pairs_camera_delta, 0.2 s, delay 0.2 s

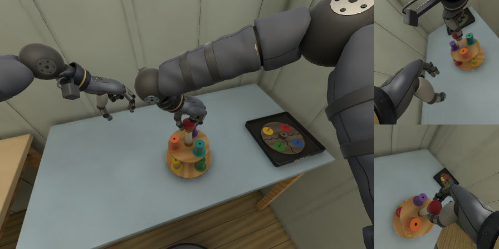R 6 -4 544, 0 66 75, 84 -40 36, 37, tips 14 20 124, 24 72 126, 6 72 125, -10 42 56, -22 42 51. L -214 -40 532, -1 67 74, -79 45 -42, 54, tips 15 -12 124, 24 -81 126, 6 -81 126, -10 -40 66, -22 -39 60. Base. Head 0 48. Camera 630, 0 -67 -74

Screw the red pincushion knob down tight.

R: position x=+0 y=+1 z=-1 rotation rx=-0.5 ry=+28.4 rz=+31.7 grip=-15 thumb thumb_x=+2 thumb_y=+21 thumb_z=-5 index index_x=-1 index_y=-11 index_z=-2 middle middle_x=+1 middle_y=-9 middle_z=-3 ring ring_x=+0 ring_y=+0 ring_z=+0 little little_x=+1 little_y=+0 little_z=+0 | L: position x=+0 y=+0 z=+0 grip=-1 thumb thumb_x=+0 thumb_y=+0 thumb_z=+0 index index_x=+0 index_y=+0 index_z=+0 middle middle_x=+0 middle_y=+0 middle_z=+0 ring ring_x=+0 ring_y=+0 ring_z=-1 little little_x=+0 little_y=+0 little_z=+0 | base forward=+0 left=+0 turn_left=+0.0
